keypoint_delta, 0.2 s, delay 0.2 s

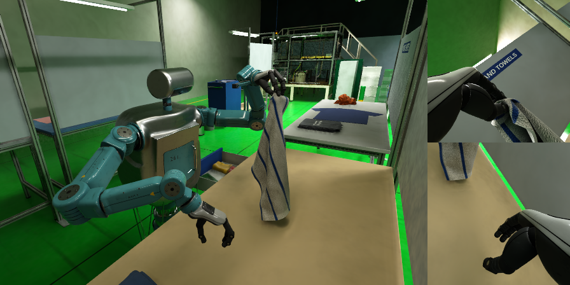R -15 512 553, 0 100 0, 99 0 -11, 47, tips 15 16 124, 21 78 125, 4 78 125. L 232 126 848, 36 68 -64, -33 74 59, 0, tips 15 -39 124, 22 -53 127, 5 -54 124. Base. Camera 1435, -1 34 94, 100 3 0

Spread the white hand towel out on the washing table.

R500500500505500500496500501t500500500i500500500m500500500 L499498499498499498498499498t505463480i496529485m500510495 B500500500
